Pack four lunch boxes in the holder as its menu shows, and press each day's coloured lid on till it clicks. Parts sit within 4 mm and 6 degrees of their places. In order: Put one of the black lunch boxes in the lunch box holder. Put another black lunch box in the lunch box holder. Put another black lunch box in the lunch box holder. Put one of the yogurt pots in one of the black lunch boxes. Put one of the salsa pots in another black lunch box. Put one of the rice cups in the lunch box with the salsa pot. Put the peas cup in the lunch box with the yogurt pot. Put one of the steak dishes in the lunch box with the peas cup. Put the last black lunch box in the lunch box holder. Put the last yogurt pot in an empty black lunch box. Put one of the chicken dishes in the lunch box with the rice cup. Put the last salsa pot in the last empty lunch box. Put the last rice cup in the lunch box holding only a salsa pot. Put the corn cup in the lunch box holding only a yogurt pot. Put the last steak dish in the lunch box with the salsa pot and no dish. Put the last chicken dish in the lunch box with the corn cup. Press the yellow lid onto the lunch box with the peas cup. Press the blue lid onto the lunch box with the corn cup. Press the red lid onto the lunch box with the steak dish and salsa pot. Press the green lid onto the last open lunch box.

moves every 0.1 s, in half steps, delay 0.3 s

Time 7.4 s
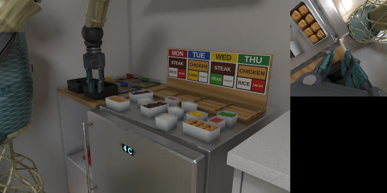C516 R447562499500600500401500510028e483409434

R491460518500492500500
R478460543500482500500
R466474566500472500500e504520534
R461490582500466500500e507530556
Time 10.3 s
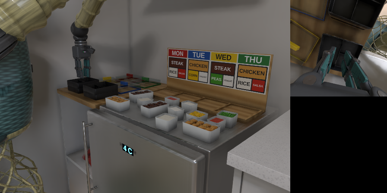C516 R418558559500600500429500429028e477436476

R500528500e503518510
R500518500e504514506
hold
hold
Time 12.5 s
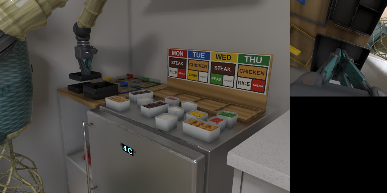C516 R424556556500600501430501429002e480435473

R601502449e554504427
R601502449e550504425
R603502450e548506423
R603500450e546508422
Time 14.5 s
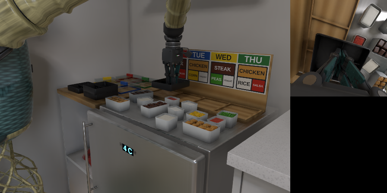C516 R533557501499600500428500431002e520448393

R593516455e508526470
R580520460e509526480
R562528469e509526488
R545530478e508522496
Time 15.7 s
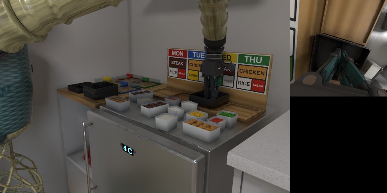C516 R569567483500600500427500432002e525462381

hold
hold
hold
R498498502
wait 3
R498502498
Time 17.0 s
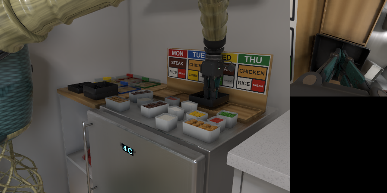C516 R568568483500600500427500432002e525462381

R500508500
hold
hold
R498500502500500500522
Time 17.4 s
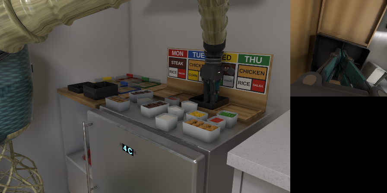C516 R568572483500600500427500432002e526463382

hold
hold
R500498500
hold
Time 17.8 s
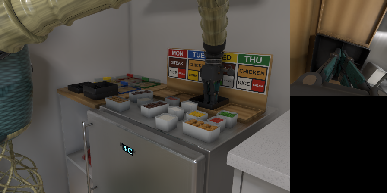C516 R568572483500600500427500432002e526464382

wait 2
R498470500
R494442502e491476487
R473432511e489470487
R447442519e486466495
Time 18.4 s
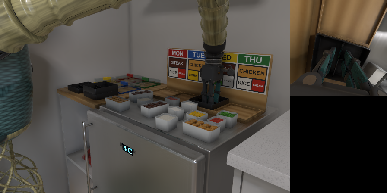C516 R568572483500600500427500432028e526464382

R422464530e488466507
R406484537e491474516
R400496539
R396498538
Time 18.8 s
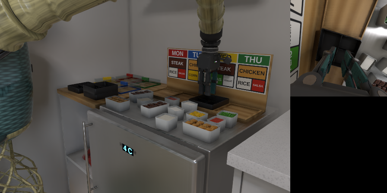C516 R563560485500600500426500432028e523457380

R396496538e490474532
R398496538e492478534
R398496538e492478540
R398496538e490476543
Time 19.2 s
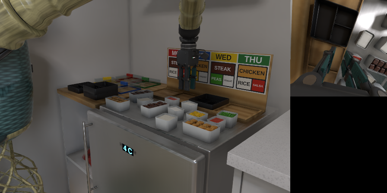C516 R542558493500600500426500432028e521451384

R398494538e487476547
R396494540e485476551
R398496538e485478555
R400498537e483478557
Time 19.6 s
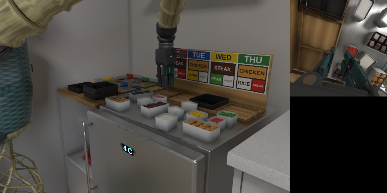C516 R520557501500600500426500432028e519445393

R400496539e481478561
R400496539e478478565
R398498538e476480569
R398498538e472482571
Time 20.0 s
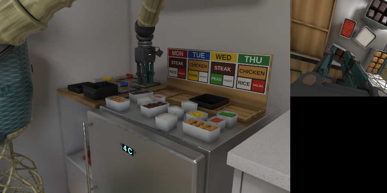C516 R498556509500600500426500432028e515440405

R398500536e470482572
R398500538e468484574
R404502537e468488570
R414502531e466490564
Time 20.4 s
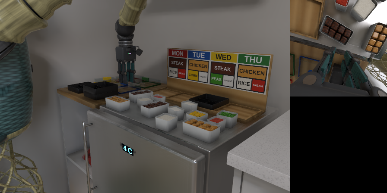C516 R477556518500600500426500432028e510435420

R428502526e471492552
R443502521e478496543
R463502514
R479502509
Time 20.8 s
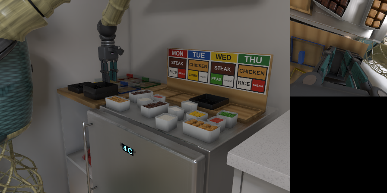C516 R456556525500600500426500432028e502432436

R490500503
R494500502
hold
hold
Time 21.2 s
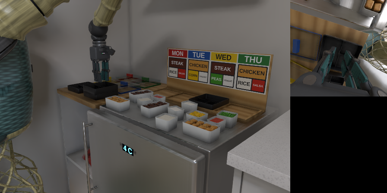C516 R447556529500600500426500432028e498431443

hold
hold
hold
hold
R500500498
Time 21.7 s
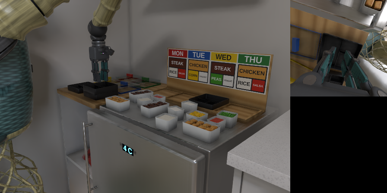C516 R447556529500600500426500432028e498431444

hold
R500500500
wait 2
R500510498500498500500
R502522496
R502538498
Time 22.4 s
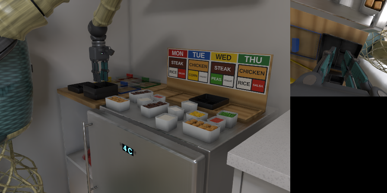C516 R447557529500600500427500432028e498431444

R500544500e505522522
R500538500e505520518
R500526500e501512512
Re500506506
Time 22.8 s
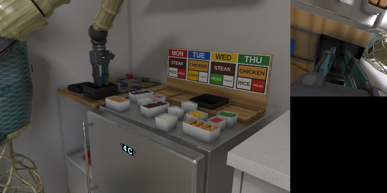C516 R447563529500600500427500431028e499432446

R498502500
R500500500
hold
R500500500500500500472
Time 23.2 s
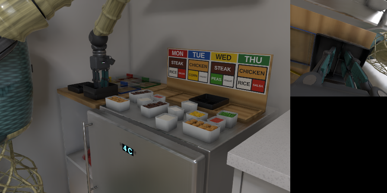C516 R447567529500600500427500432028e499436449

hold
hold
hold
hold
hold
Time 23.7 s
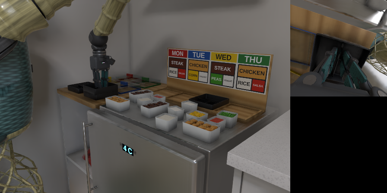C516 R447567528500600500427500432010e499436449

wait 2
R502486500
R508472498
R528458494
R553454487e521490441
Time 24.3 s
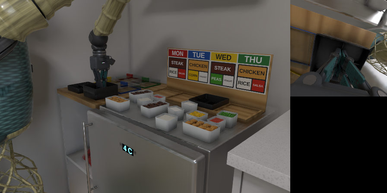C516 R447567528500600500427500432002e499436449

R579464482e534500430
R595482479e538510430
R601492478e536516432
R601496478e534518436
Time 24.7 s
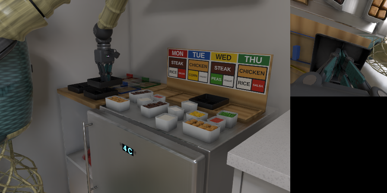C516 R455558527500600500427500432002e501433440

R599496477e529518440
R601500478e527520443
R603502478e525522445
R601502480e523522451
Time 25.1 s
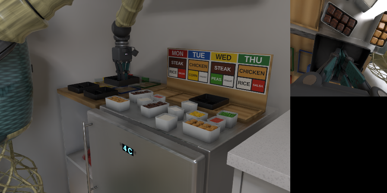C516 R477557522499600500427499431002e509436425

R601502478e521522453
R601502478e519522455
R601502480e518524459
R601504478e516524463
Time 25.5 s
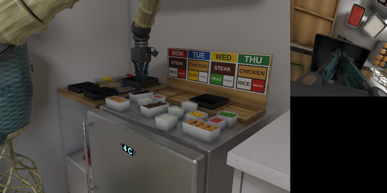C516 R499557517499600500427499432002e515441413

R601506478e516524467
R599506479e514526473
R595506479e513526477
R585510481e511524483
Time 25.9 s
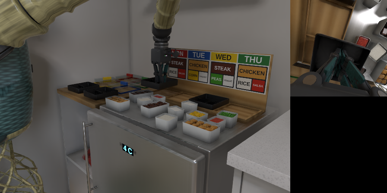C516 R521558511499600500427499432002e519447404

R571512486e511522489
R553514489
R530514494
R514512497
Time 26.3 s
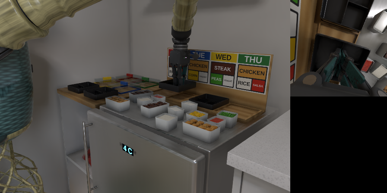C516 R541560507499600500427499432002e522452399

R506506500
R502502502
hold
hold
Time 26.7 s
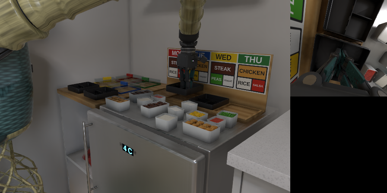C516 R547563505499600500427500432002e523456398

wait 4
R498504500500502500500
R498510500
R498520500
R500526500
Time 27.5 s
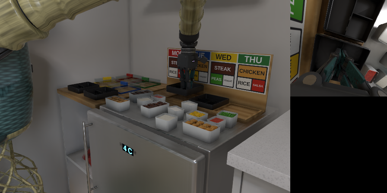C516 R547563506500600500427500432002e523456398

R500528500
R498524500
R498520500e506516502
R500516500
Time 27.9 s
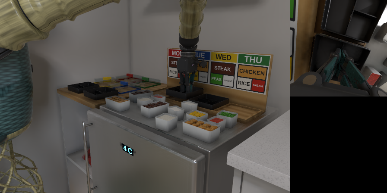C516 R547568506500600500427500432002e524457399

R500510500
hold
hold
hold
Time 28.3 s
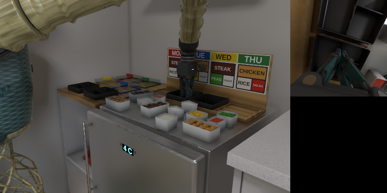C516 R547572505500600500426500432002e525460400

R500500500500500500522
hold
hold
hold
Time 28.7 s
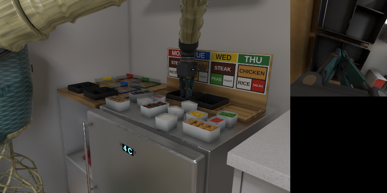C516 R547573505500600500427500432002e525460400

hold
hold
R500470502
R496442502
R474430507500500498500e487464487
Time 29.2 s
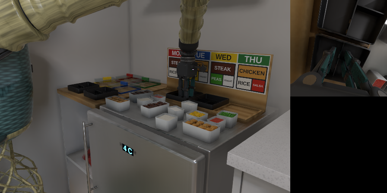C516 R547573505500600500427500432028e525460400

R445442511
R423464518
R407486521
R399496522e487476525
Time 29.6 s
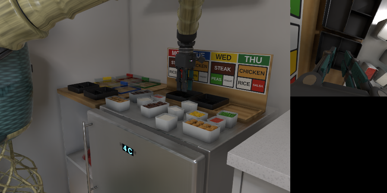C516 R543561506500600500427500432028e523455398

R397500522e488480527
R397500522e486478535
R399500522e486478537
R397502524
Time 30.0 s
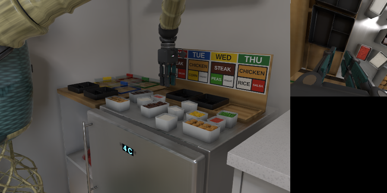C516 R523558511501600500427501432028e520448402

R397502524
R399502522e481482547
R399502522
R399506522
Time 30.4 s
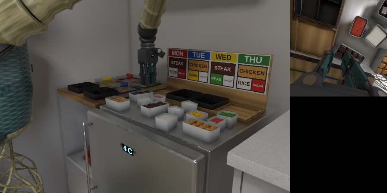C516 R504558515501600500427501432028e516443410

R397506522e475484559
R397510522500498502500
R401510523
R405512521e468490564
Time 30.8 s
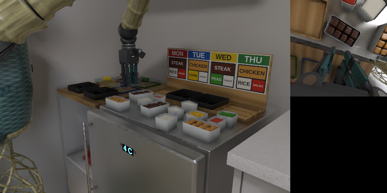C516 R483559520501600500426501432028e511438422

R413510519e471494558
R429510516e475496549
R445508511e480498539
R464506508
